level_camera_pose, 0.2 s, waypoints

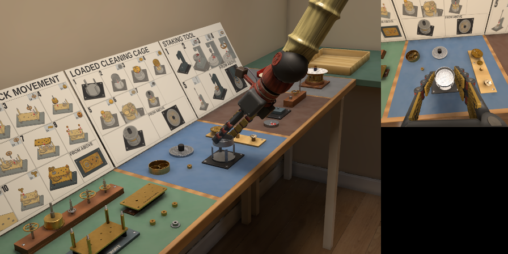R 71 479 1165, -54 75 39, 58 0 81, 56. Base. Camera 562, -2 37 93, 100 5 0
R518620541446575539558500581056 B500500500

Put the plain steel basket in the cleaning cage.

R518621542446575539558500581046
